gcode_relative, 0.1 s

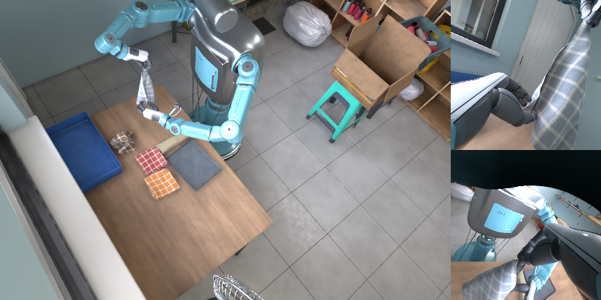R 467 -51 367, -22 -1 -98, -81 57 17, 0, tips 11 42 125, 20 47 124, 4 52 126. L 507 -11 158, -19 -92 -33, -91 29 -28, 22, tips 15 -28 124, 21 -65 125, 4 -65 125. Base. Camera 932 908 1505, -39 -31 -87, -78 61 13

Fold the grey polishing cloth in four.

T2 G91 G1 X0.0 Y0.0 Z0.0 A0.0 B0.0 C0.0 S15.3
T2 M100 (thumb) -0.4 -5.5 0.5
T2 M100 (index) 0.0 4.2 0.0
T2 M100 (middle) 0.0 4.2 -0.1
